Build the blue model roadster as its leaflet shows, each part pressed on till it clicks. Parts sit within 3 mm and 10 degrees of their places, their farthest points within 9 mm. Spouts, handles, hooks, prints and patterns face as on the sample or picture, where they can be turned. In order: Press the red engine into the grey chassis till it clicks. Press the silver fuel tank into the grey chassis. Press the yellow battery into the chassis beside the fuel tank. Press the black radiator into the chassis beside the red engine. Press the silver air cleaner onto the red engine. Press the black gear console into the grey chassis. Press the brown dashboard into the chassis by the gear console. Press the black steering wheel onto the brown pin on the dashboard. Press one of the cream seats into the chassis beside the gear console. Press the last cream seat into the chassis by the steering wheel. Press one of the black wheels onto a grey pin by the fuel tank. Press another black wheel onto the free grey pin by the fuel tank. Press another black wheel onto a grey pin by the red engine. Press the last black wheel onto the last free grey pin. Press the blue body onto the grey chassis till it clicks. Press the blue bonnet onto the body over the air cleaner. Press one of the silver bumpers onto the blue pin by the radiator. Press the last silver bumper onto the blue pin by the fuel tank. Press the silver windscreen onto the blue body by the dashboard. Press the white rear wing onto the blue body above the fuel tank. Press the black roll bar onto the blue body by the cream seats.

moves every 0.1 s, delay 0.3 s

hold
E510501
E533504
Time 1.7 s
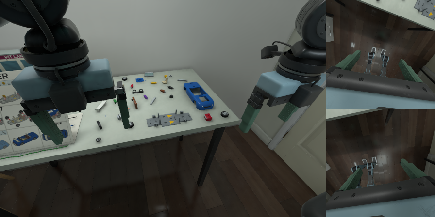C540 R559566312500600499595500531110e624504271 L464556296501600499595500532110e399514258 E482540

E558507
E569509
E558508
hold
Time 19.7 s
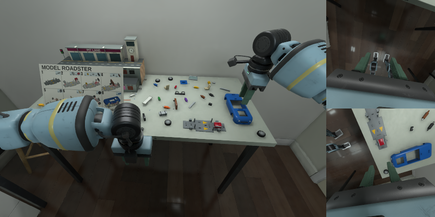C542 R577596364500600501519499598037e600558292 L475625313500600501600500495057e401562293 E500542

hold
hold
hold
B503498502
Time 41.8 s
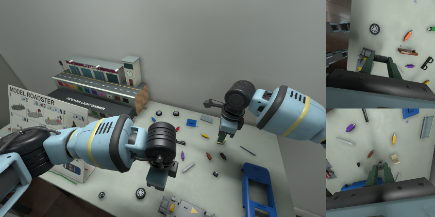C542 R554623336500600500537500593018e610568283 L501627296500600499531501595037e425577296 E500542

L508501498
L502500499
hold
L500500500
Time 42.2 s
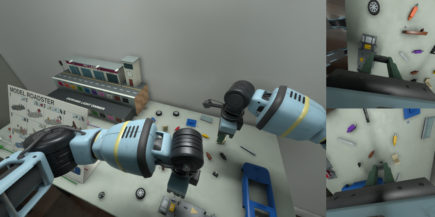C542 R554623336500600500537500593018e610568283 L511627294500600500537500593037e434578297 E500542

hold
B497496500
B491490500
B485483500
B480476499
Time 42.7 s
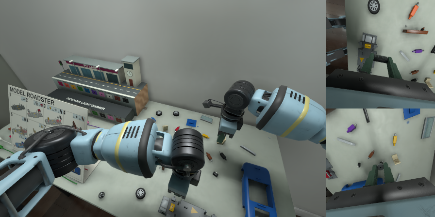C542 R554623336500600500537500593018e610568283 L511627293500600500537500593037e434578297 E500542

B477471499
B474469499
B473468499
B473468499
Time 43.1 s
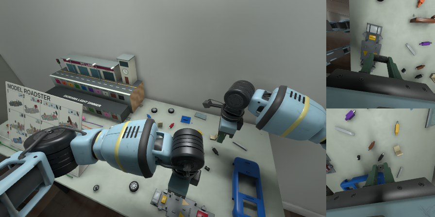C542 R554623336500600500537500593018e610568283 L511627293500600500537500593037e434578297 E500542

B475470500
B479474500
B483480499
B488486499
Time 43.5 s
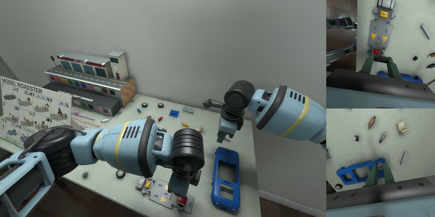C542 R554623337500600500537500593018e610568284 L511627293500600500537500593037e434578297 E500542

B494493500
hold
hold
hold
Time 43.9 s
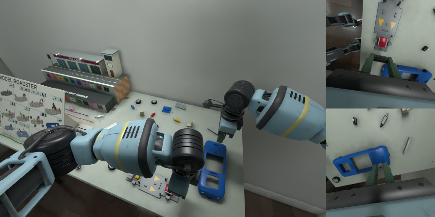C542 R554623337500600500537500593018e610568284 L510627294500600500537500593037e434578297 E500542

hold
hold
hold
hold
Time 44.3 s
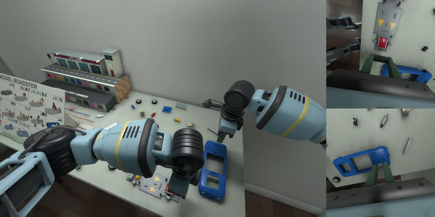C542 R554623336500600500537500593018e610568283 L511627293500600500537500593037e434578297 E500542

L500501500
L500505500
L499509500
L499514501
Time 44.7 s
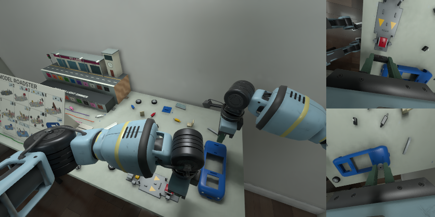C542 R554623336500600500537500593018e610568283 L511628293500600500537500593037e434578297 E500542

L499517501
L499517500500499500500
L499514500
L500509500
